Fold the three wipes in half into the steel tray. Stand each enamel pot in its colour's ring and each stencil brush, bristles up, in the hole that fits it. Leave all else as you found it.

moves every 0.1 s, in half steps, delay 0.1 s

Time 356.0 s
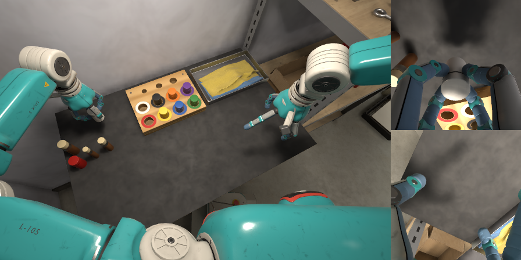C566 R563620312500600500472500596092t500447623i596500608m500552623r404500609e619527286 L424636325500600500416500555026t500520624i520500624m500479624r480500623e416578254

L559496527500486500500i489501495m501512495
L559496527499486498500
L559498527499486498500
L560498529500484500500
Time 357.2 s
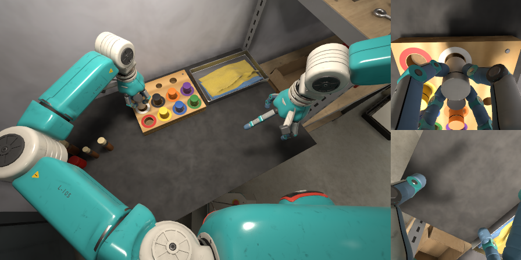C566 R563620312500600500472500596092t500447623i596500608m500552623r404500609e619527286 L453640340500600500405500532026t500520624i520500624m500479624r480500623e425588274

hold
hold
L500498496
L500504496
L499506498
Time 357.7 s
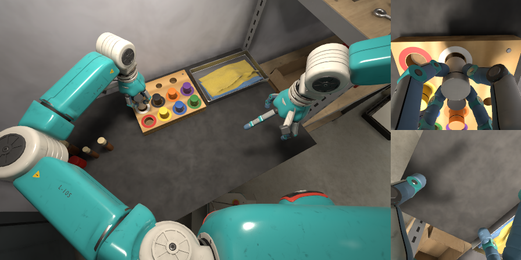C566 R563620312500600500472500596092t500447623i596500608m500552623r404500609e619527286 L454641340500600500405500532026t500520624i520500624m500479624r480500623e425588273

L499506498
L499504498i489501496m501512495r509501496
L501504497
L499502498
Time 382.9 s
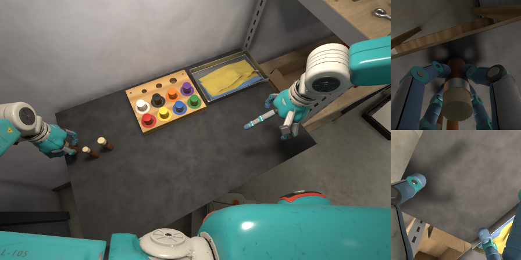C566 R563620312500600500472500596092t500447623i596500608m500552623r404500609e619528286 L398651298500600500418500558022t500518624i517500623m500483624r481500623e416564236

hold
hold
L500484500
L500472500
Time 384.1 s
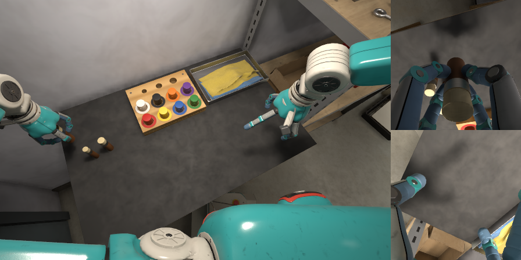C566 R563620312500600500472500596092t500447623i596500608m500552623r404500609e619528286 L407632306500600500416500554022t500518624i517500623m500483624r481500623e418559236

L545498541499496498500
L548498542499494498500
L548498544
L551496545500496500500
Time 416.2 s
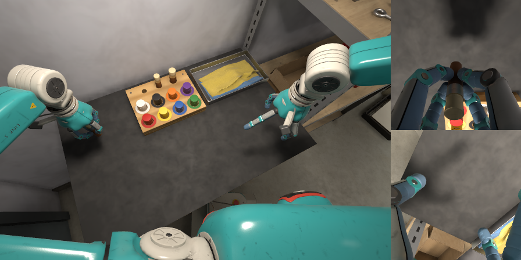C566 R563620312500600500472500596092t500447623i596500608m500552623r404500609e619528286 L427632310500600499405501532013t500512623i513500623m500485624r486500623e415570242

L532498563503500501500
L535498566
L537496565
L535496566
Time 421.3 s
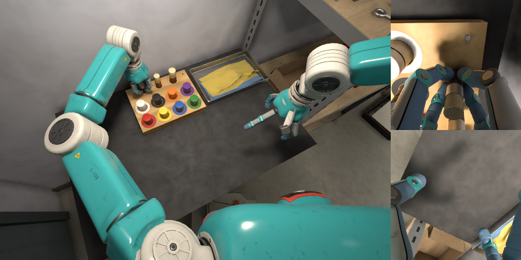C566 R563620312500600500472500596092t500447623i596500608m500552623r404500609e619528286 L452649358500600500405500532013t500512623i513500623m500485623r486500622e438600288

L499502498
Lt500492496i489500494m501512494r510500495
L499496498i487500494m501514494r512500495
Lt500491496i487500493m501514493r512500494
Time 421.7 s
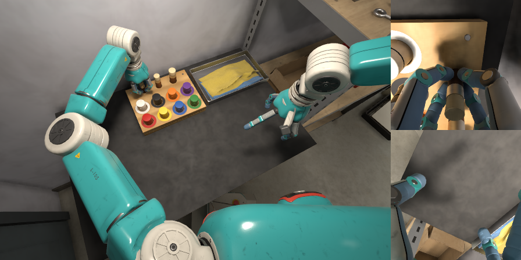C566 R563620312500600500472500596092t500447623i596500608m500552623r404500609e619528286 L452649358500600500405500532013t500512623i513500623m500486623r486500622e438600288

Lm501514493
hold
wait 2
Lt500493497i490500495m501511495r509500495
L501498497t500498499i497500499m500504499r503500499
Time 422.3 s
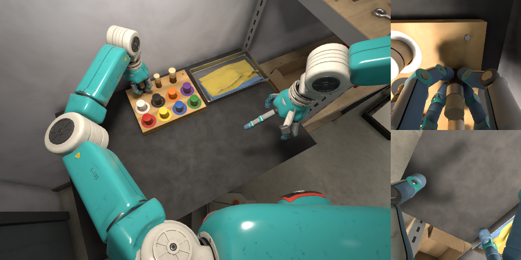C566 R563620312500600500472500596092t500447623i596500608m500552623r404500609e619528286 L452649358500600500405500532013t500512624i513500623m500485624r486500623e438600288

Lt500501500i501500500m500499500r499500500
Lt500502500i502500500m500498500r498500500
Lt500503500i503500500m500497500r497500500
Lt500504500i504500500m500496500r496500500
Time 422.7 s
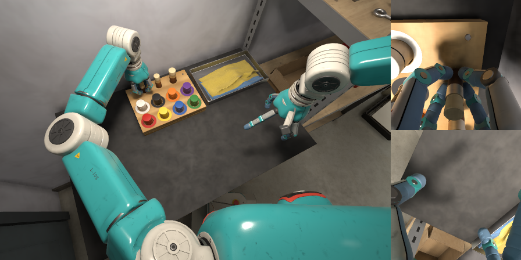C566 R563620312500600500472500596092t500447623i596500608m500552623r404500609e619528286 L452649358500600500405500532017t500514624i515500623m500483624r484500623e438600287

Lt500512499i511500499m500489499r488500500
Lt500512499i511500499r490500500
Li509500500m500493499
Lt500504500
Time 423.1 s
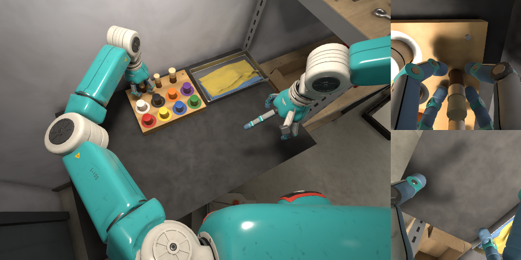C566 R563620312500600500472500596092t500447623i596500608m500552623r404500609e619528286 L452649358500600500405500532039t500526623i525500623m500474623r474500623e438600287

Lm500499500
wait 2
L499488498
L499480498
L499468498
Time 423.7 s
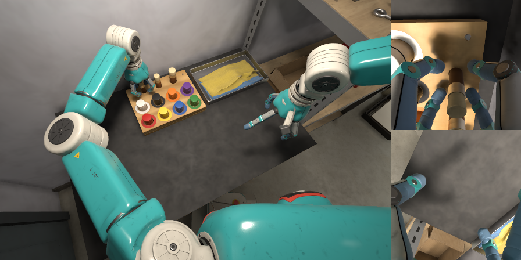C566 R563620312500600500472500596092t500447623i596500608m500552623r404500609e619528286 L452647358500600500405500532041t500527623i527500623m500473623r473500623e438599288

L499460498
L499456498
L499452498
L500452496
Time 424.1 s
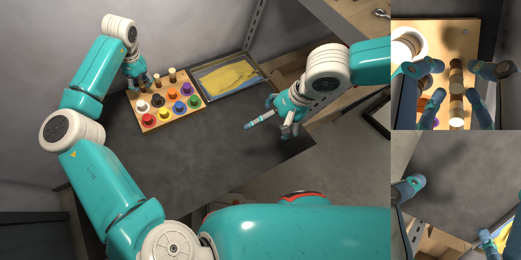C566 R563620312500600500472500596092t500447623i596500608m500552623r404500609e619528286 L452638358500600500405500532041t500527623i527500623m500473623r473500623e437595288

L501454491
L500460483
L497468475
L497476475
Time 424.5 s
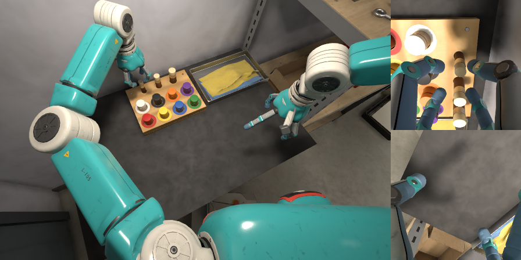C566 R563620312500600500472500596092t500447623i596500608m500552623r404500609e619528286 L452630355500600500405500532041t500527623i527500623m500473623r473500623e435591286

L499484481
L500490489
hold
hold
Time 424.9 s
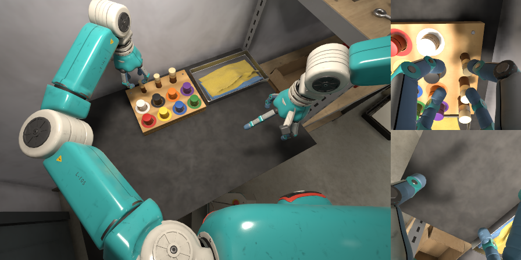C566 R563620312500600500472500596092t500447623i596500608m500552623r404500609e619528286 L452628353500600500405500532041t500527623i527500623m500473623r473500623e434591285

hold
L497494493t500508500i509500500m500491500r491500500
L496490484501498502500t500517500i517500500m500483500r483500500e489490489
L492486473t500524500i524500500m500476500r476500500e478478476
L489482466500498500500t500526500i527500500m500473500r473500500
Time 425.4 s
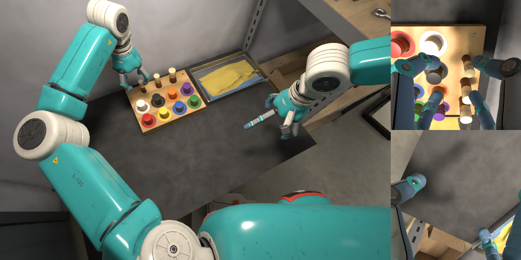C566 R563620312500600500472500596092t500447623i596500608m500552623r404500609e619528286 L451626350499600501405499531069t500542623i540500624m500459623r459500623e431588282

L485480459t500526500i529500500m500471500r471500500
L483478455500496500500t500522499i524500499m500476499r477500499
L484478451t500513499m500485499r485500499
L484480451500496500500
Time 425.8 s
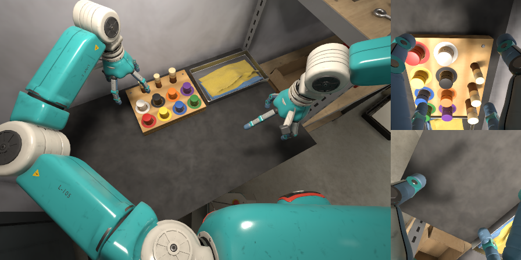C566 R563620312500600500472500596092t500447623i596500608m500552623r404500609e620528286 L448622340499600501404499529126t500571623i571500623m500429623r430500623e425585274

L484484452500496500500t500502500
L484486452497494499500
L484486451497494499500
L482486451500494500500
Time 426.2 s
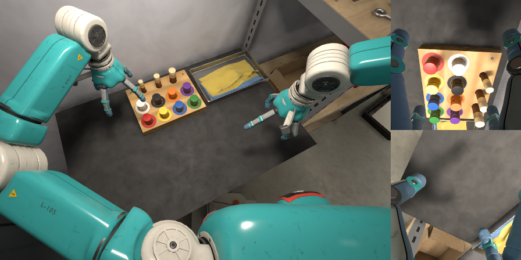C566 R563620312500600500472500596092t500447623i596500608m500552623r404500609e620528286 L444620330500600500403500525126t500573623i573500623m500427623r427500623e420581264

L481488449500492500500
L484490451500492500500
L486492456500494500500
L485492461500494500500
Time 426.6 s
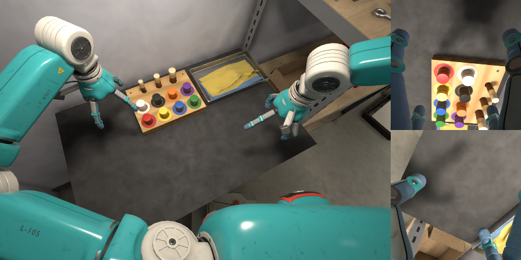C566 R563620312500600500472500596092t500447623i596500608m500552623r404500609e619528286 L440618320499600500402499519126t500573623i573500623m500427623r427500623e417574252

L489494470499494498500
L492496479
L496496489
hold
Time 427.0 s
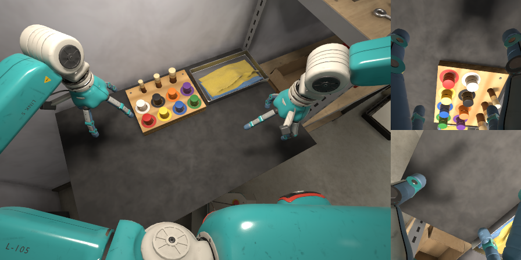C566 R563620312500600500472500596092t500447623i596500608m500552623r404500609e619528286 L438617315500600500401500517126t500573623i573500623m500427623r427500623e416570246

hold
hold
hold
hold
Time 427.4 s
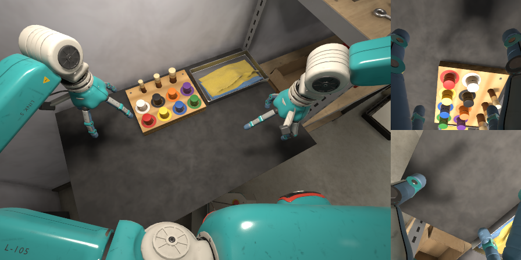C566 R563620312500600500472500596092t500447623i596500608m500552623r404500609e619528286 L438617315500600500401500517126t500573623i573500623m500427623r427500623e416570246

hold
hold
hold
hold
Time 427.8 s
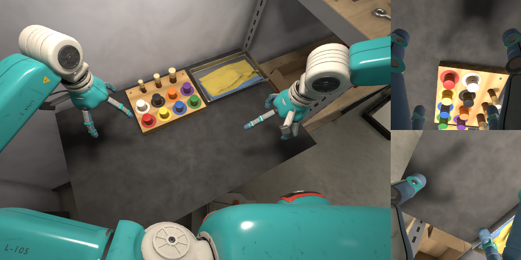C566 R563620312500600500472500596092t500447623i596500608m500552623r404500609e619528286 L438617315500600500401500517126t500573623i573500623m500427623r427500623e416570247

done
